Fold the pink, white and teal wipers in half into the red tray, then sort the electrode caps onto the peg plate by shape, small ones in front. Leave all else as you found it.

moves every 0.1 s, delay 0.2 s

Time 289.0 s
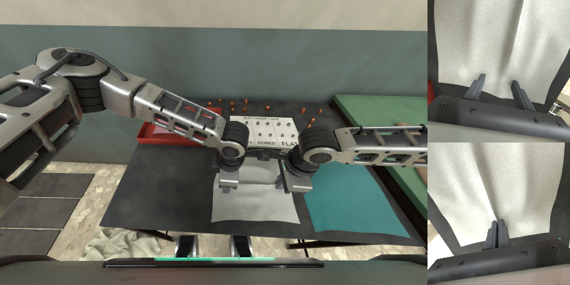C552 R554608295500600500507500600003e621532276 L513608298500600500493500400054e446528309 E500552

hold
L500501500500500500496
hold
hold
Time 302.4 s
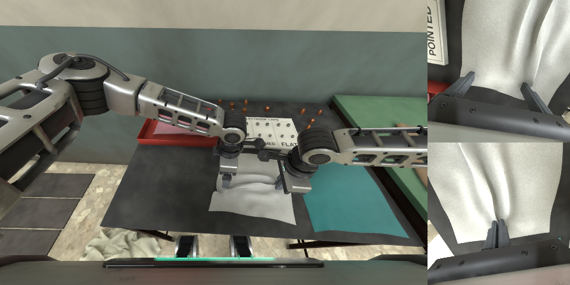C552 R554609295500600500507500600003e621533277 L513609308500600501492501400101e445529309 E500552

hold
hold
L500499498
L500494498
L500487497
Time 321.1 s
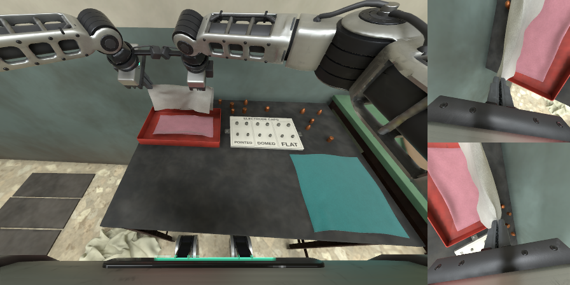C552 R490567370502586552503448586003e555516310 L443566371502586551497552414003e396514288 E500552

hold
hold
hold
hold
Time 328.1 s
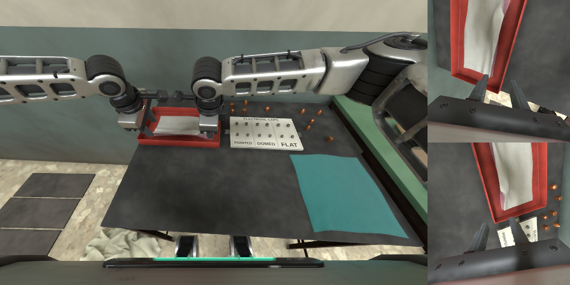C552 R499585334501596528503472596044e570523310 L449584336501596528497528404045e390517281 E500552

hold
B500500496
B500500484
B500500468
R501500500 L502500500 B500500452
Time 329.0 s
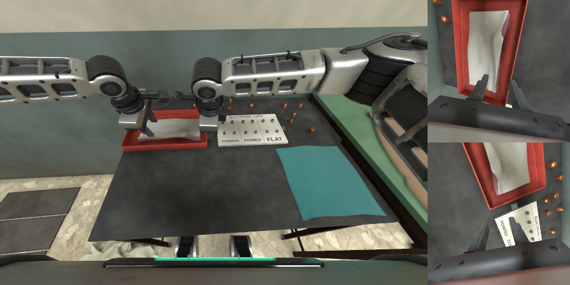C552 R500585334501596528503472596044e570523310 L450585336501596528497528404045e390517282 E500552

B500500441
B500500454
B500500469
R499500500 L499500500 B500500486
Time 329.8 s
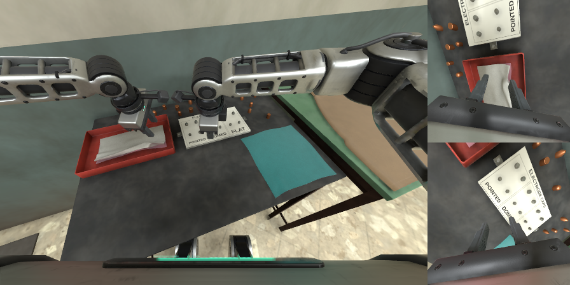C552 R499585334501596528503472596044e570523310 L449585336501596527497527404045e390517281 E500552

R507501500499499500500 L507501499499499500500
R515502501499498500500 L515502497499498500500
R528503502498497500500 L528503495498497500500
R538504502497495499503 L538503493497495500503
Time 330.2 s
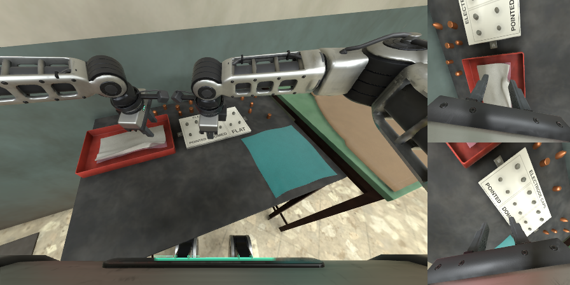C552 R501585334500596527502473596044e573524309 L451585335501596527498527404045e392517284 E500552

R545505502496494499500 L545504492496494499500
R548505502496494499503 L547505491496494499500e536501528
R548505502496494500500 L548505491496494499500e538500526
R548505502496494499500 L548505491496494499500e541501524
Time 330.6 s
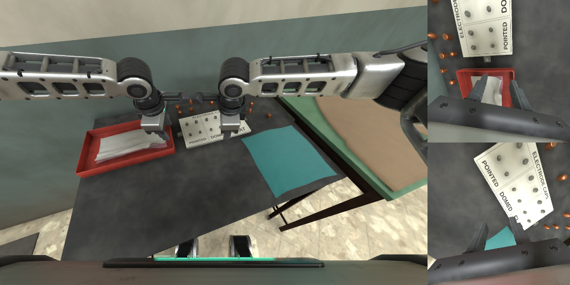C552 R520587335499598522494478597048e589525304 L470587332499598522506522403048e404518295 E500552

R549505502496494499500 L548505491496494499500
R549504502496494499500 L548505491496494499503
R548505502496494499503 L548505491497494500500
R548505503496494499500e526497477 L548505491497494499500
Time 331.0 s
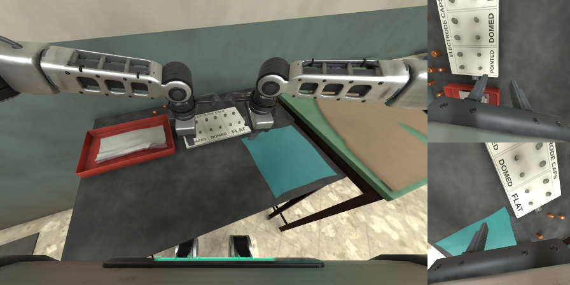C552 R538589337499599517486483598048e605525295 L488589329499599516514516402049e422519304 E500552

R548505502496494499500 L547505491496494499500e546507509
R548504502496494499500 L547505491496494499500e545506506
R548505502496494499500 L548505491496494499500e546506503
R549506502496494499503 L548506491496494499503
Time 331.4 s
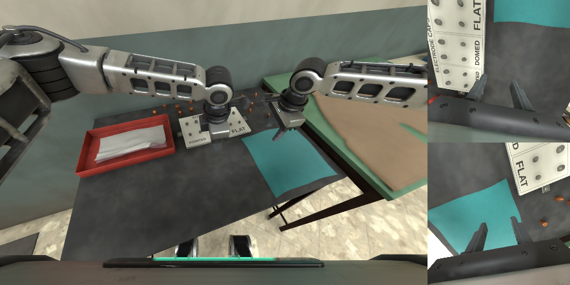C552 R561592338498599510476489596051e615524285 L511592325498599510524510404051e442523309 E500552

R548505502496494499500 L548505492497494499500
R546508501496494499500 L546507492497495499500
R539513500497496499500 L539512493497496499500
R532517499498498499500 L531518494498498499500
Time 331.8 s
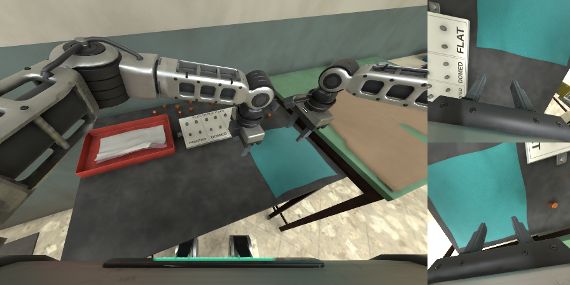C552 R581594339499600504467496594054e621525277 L531594322498600504533505406054e462527308 E500552

R526520497498500499500 L526521496498500499500
R522521497498500499500 L522521497
R517517497 L516516498499500499500
R511511498 L510511498
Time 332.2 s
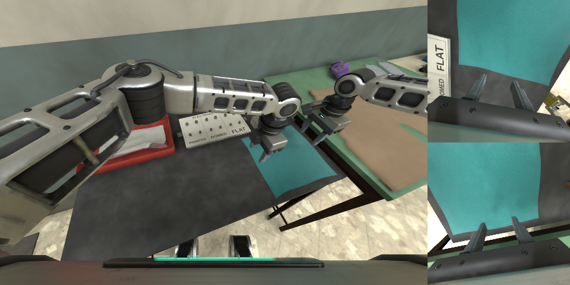C552 R592601338499600501466499594054e623528274 L542601320499600501534501406054e474533303 E500552

R505505499 L505505499500500499500
hold
hold
hold
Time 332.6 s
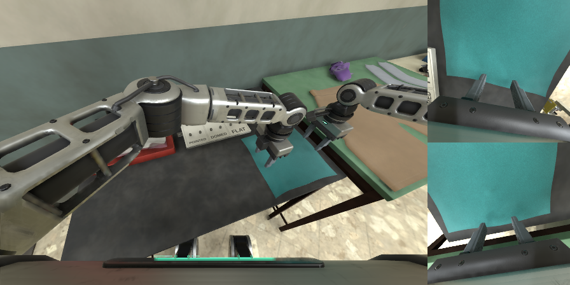C552 R596605338500600501466499594054e623529274 L546605319500600500534500406054e477535302 E500552

hold
R500502499 L500502500
R500504499 L500505499
R500508498 L499508498
R501510498 L499510497e502502500
R501509498 L500509498
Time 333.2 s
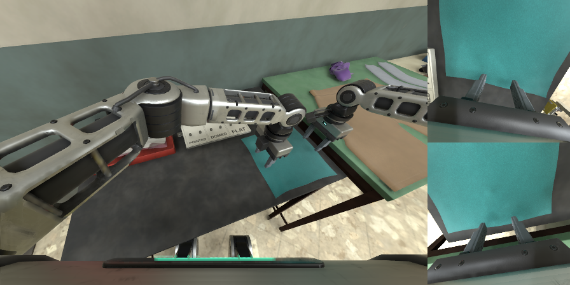C552 R596606337500600501466499594054e623529274 L546606319500600500534500406054e477536302 E500552

R500506499 L501506499
R500504500 L500504500
R500503500 L499503500
hold
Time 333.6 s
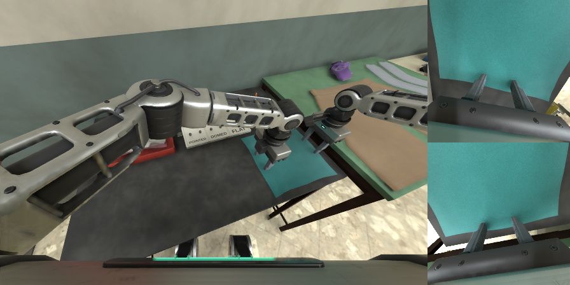C552 R596609337500600501466499594054e623530274 L546609318500600500534500406054e478537301 E500552

hold
R500502500499500500492 L500502500500500500493
hold
R500502500500500500500
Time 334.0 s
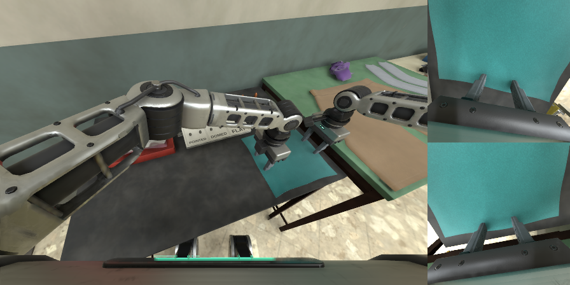C552 R596609337500600500466500594047e623530274 L546609318500600500534500406047e478537302 E500552

R500502500
R500502500500500500496 L499502500500500500495
hold
hold
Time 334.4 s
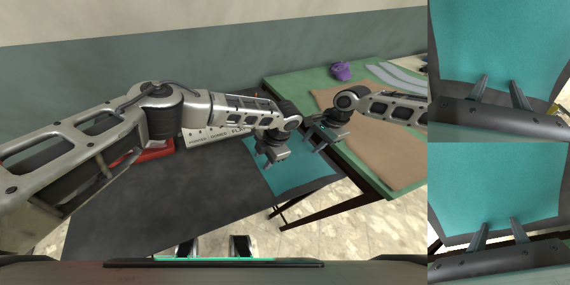C552 R596609337500600500466500594044e623530274 L546609318500600500534500406043e477537302 E500552

hold
R500502500500500500493 L499502501500500501494
hold
L500502500
hold
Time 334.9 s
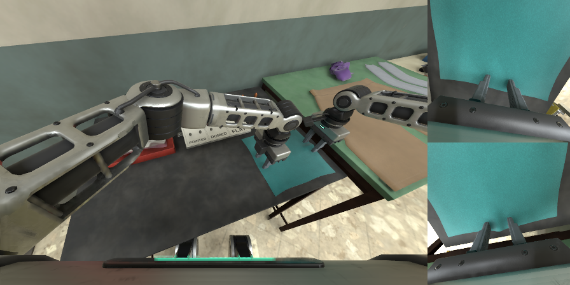C552 R596609337500600500466500594037e623530274 L546609318500600500534500406037e478537302 E500552

R500502500500500500495 L500502500500500500495
hold
hold
hold
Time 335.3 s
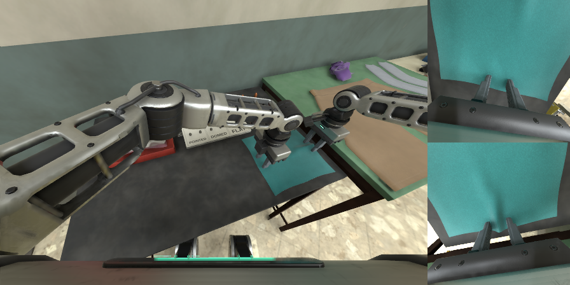C552 R596609337500600500466500594033e623530274 L546609318500600500534500406033e478537301 E500552

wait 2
R500502500500500500493
hold
R500502500500500501493
Re500498500
R500502500500500500493
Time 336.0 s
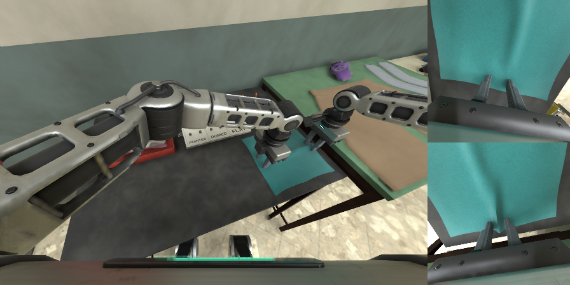C552 R596609337500600500466500594027e623530274 L546609318500600500534500406033e478537301 E500552

hold
hold
hold
R500502500500500500492
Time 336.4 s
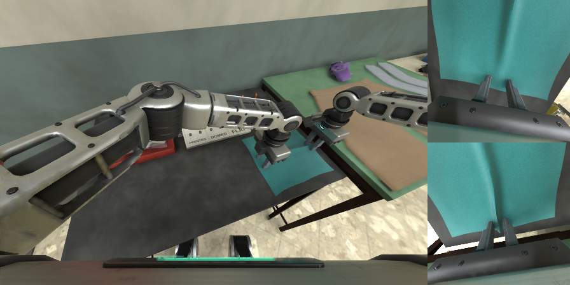C552 R596610337500600500466500594021e623530274 L546609318500600500534500406033e478537301 E500552

hold
hold
hold
R500502500500500500494
hold
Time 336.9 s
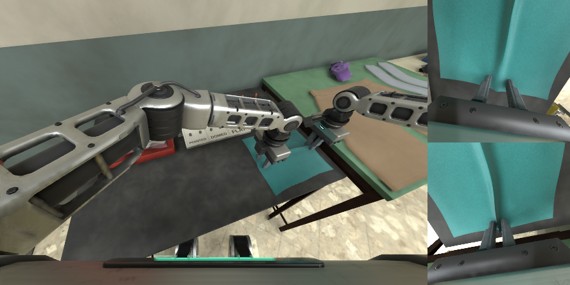C552 R596610337500600500466500594014e623530274 L546609318500600500534500406033e478537301 E500552

R500502500500500500504
hold
R500502500500500500495
hold
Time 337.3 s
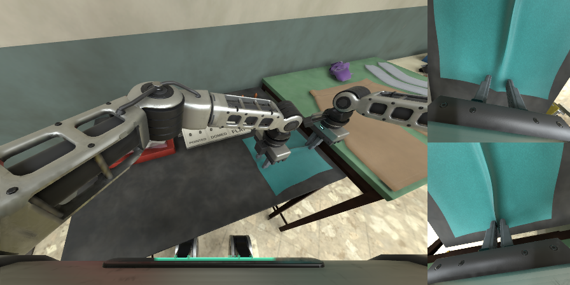C552 R596610337500600501466500594009e623530274 L546609318500600500534500406033e478537301 E500552

hold
hold
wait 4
L499502501500500500494
hold
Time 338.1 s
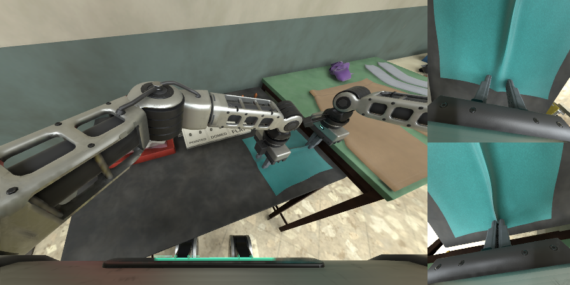C552 R596610337500600501466499594003e623530274 L546609318500600500534500406033e478537301 E500552

hold
L500502500
L500502500500500500495
hold
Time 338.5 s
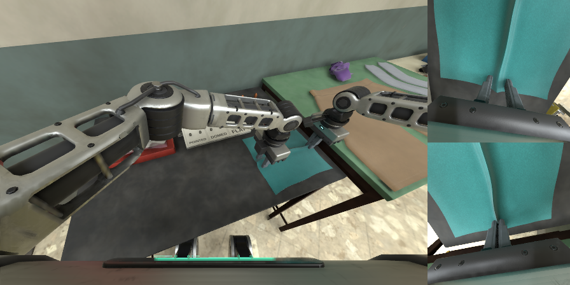C552 R596610337500600501466499594003e623530274 L546609318500600500534500406028e478537301 E500552

hold
hold
L499502500500500500493
hold
hold
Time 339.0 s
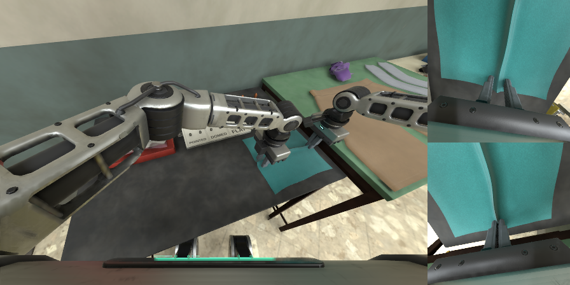C552 R596610337500600501466499594003e623530274 L546609318500600500534500406017e478537302 E500552

hold
L500502501500500501495
hold
hold
hold
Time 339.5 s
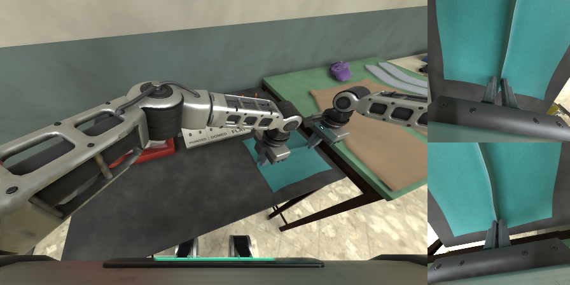C552 R596610337500600501466499594003e623530274 L546609318500600500534500406013e478537301 E500552

L500502500500500500495
hold
hold
hold
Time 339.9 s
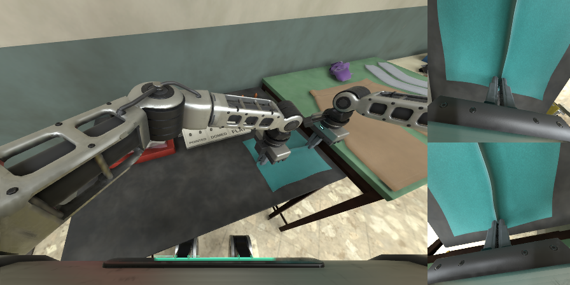C552 R596610337500600501466499594003e623530274 L546609318500600500534500406006e478537301 E500552

L500502500500500500495
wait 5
R500499500 L500499500
R500496500 L500496500
R500489500 L500489500
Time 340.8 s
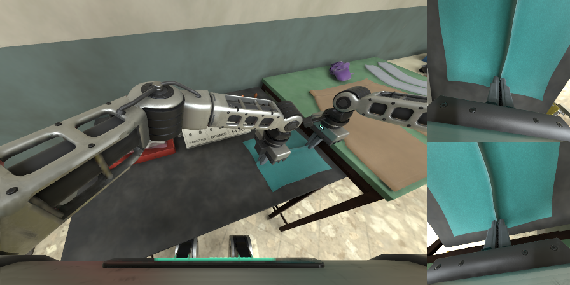C552 R596609337500600501466500594003e623530274 L546609318500600500534500406003e478537301 E500552

R500482500 L500482500
R499475500501500501500 L499475500501500500500
R498470500 L498470501502500501500
R498466501502500501500 L498466501503500501500
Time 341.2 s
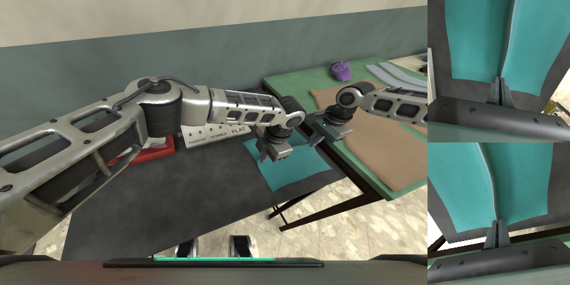C552 R596604337500600501466499594003e624528272 L546604318500600500534500406003e476533302 E500552

R498466501503500501500 L499466501503500501500
R498466501503500501500e503496494 L498467501503500501500e498478502
R498467501503500501500 L497467501502500501500
R494470501502500501500e501487497 L493469503502500501500e498487501
